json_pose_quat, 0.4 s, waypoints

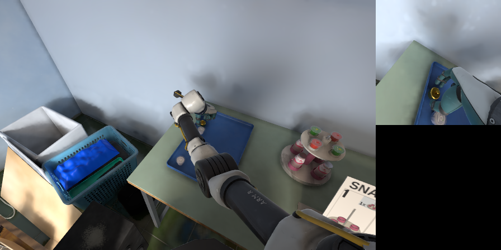R 653 -325 31, 0 0 -100, 49 -87 0, 41, tips 15 19 124, 23 75 125, 6 75 125, -10 40 66, -21 39 59. Base. Head -20 43. Camera 100 -32 655, 64 -25 -73, -34 -94 2
{"arm": {"position": [0.653, -0.325, 0.031], "rotation": [0.001, -0.967, -0.256, -0.001], "gripper": 0.041, "thumb": [0.015, 0.019, 0.124], "index": [0.023, 0.075, 0.125], "middle": [0.006, 0.075, 0.125], "ring": [-0.010, 0.040, 0.066], "little": [-0.021, 0.039, 0.059]}, "base": [0.000, 0.000, 0.000], "head": [-0.352, 0.752]}

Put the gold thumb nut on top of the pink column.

{"arm": {"position": [0.653, -0.326, 0.023], "rotation": [0.000, -0.967, -0.256, -0.002], "little": [-0.021, 0.039, 0.060]}}
